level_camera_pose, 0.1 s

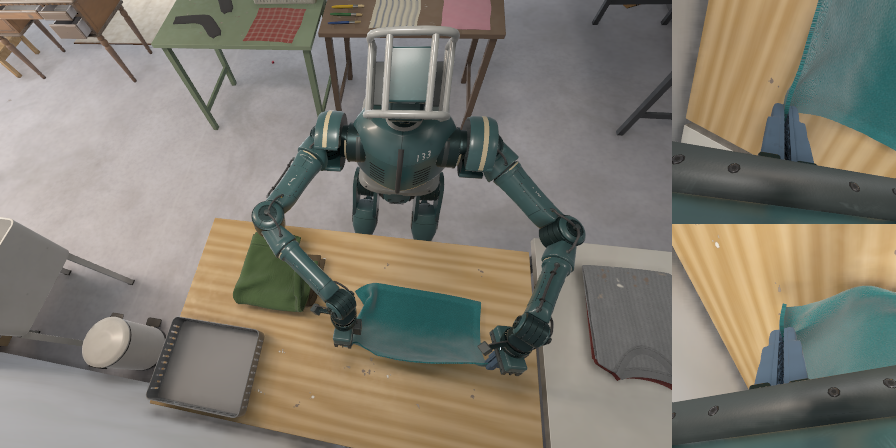R -81 1053 123, 1 95 -31, 14 31 94, 3. L 311 1048 55, -22 93 -30, 1 31 95, 3. Base. Camera 2035, -10 90 43, 99 11 0
R480763281501595469514531594003 L578762264478593470501531595003 B500500500

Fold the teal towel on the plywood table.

L578762264478593470501531595000
